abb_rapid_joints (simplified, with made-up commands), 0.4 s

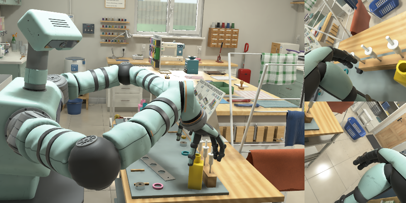R joints 71 85 -42 115 109 -85 56, 494 -265 273, 0 0 -100, 94 33 0, 74, tips 12 -4 105, 20 83 105, 5 82 105. L joints 99 48 -80 98 104 -119 148, 558 138 195, 0 0 -100, -78 -62 0, 74, tips 13 4 104, 20 -83 105, 5 -83 105. Torso joints 251. Base. Camera 198 -1082 631, 18 95 -24, 98 -17 5
T_ROB_R: MoveAbsJ [71.0,84.5,-41.7,115.0,109.2,-85.0,55.9], v10, fine, tool0;
T_ROB_R: g_MoveTo 73.7;
T_ROB_R: Set_thumb [12.3,-3.7,104.9];
T_ROB_R: Set_index [19.8,83.0,105.4];
T_ROB_R: Set_middle [5.1,82.2,105.1];
T_ROB_L: MoveAbsJ [98.7,48.1,-80.3,97.7,104.2,-118.7,148.0], v10, fine, tool0;
T_ROB_L: g_MoveTo 74.4;
T_ROB_L: Set_thumb [12.5,4.4,104.4];
T_ROB_L: Set_index [19.8,-82.7,105.3];
T_ROB_L: Set_middle [5.2,-82.6,105.5];
Set_torso [250.8];
Set_base [0.0,0.0,0.0];

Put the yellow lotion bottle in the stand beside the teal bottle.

T_ROB_R: MoveAbsJ [70.9,84.6,-41.6,115.0,109.2,-84.9,55.8], v10, fine, tool0;
T_ROB_R: g_MoveTo 73.4;
T_ROB_R: Set_thumb [12.4,-3.7,104.9];
T_ROB_R: Set_index [19.8,82.4,105.3];
T_ROB_R: Set_middle [5.2,82.0,105.1];
T_ROB_L: MoveAbsJ [102.8,35.1,-87.6,81.3,113.3,-123.2,163.7], v200, fine, tool0;
T_ROB_L: g_MoveTo 74.2;
T_ROB_L: Set_thumb [12.6,4.4,104.4];
T_ROB_L: Set_index [19.8,-82.2,105.3];
T_ROB_L: Set_middle [5.2,-82.8,105.5];
